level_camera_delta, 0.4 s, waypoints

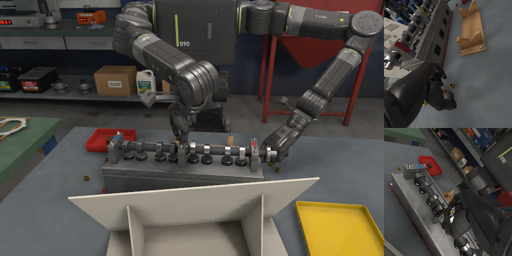R -43 396 623, 0 100 0, -34 0 94, 2, tips 18 34 106, 19 57 108, 6 45 63, -10 42 56, -22 42 51. L 252 563 736, 0 100 0, 92 0 39, 24, tips 17 -20 106, 17 -74 108, 6 -44 74, -10 -40 66, -21 -39 59. Base. Camera 582, -1 50 86, 100 2 0

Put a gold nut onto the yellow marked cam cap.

R507507496499493499498t501506496i501492495m500500500r499500501l501499501 L499500500500500500499t500500500i500500500m499500500r500500500l500500500 B500500500
